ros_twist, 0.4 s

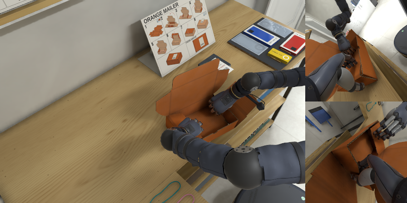R 506 -83 872, 29 -36 -88, 45 87 -21, 0, tips 18 38 124, 23 52 125, 6 47 124, -11 44 120, -27 49 109. L 555 132 914, 19 -29 -94, 43 88 -18, 65, tips 15 -7 124, 21 -86 125, 4 -87 125, -12 -87 122, -27 -89 109. Base. Camera 406 742 1855, 29 -58 -76, -89 -45 0

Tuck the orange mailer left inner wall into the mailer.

right_twist: {linear: {x: -0.001, y: 0.001, z: 0.007}, angular: {x: 0.00, y: 0.00, z: 0.00}}
right_gripper: {position: 0.000}
right_thumb: {thumb_x: -0.003, thumb_y: -0.002, thumb_z: 0.002}
right_index: {index_x: 0.000, index_y: 0.000, index_z: 0.000}
right_middle: {middle_x: 0.000, middle_y: 0.000, middle_z: 0.000}
right_ring: {ring_x: 0.000, ring_y: 0.000, ring_z: 0.000}
right_little: {little_x: 0.000, little_y: 0.000, little_z: 0.000}
left_twist: {linear: {x: 0.000, y: 0.000, z: 0.000}, angular: {x: 0.00, y: 0.00, z: 0.00}}
left_gripper: {position: 0.065}
left_thumb: {thumb_x: 0.000, thumb_y: 0.000, thumb_z: 0.000}
left_index: {index_x: 0.000, index_y: -0.002, index_z: 0.002}
left_middle: {middle_x: 0.000, middle_y: 0.000, middle_z: 0.000}
left_ring: {ring_x: 0.000, ring_y: 0.000, ring_z: 0.000}
left_little: {little_x: 0.000, little_y: 0.000, little_z: 0.000}
cmd_vel: {linear: {x: 0.000, y: 0.000}, angular: {z: 0.000}}
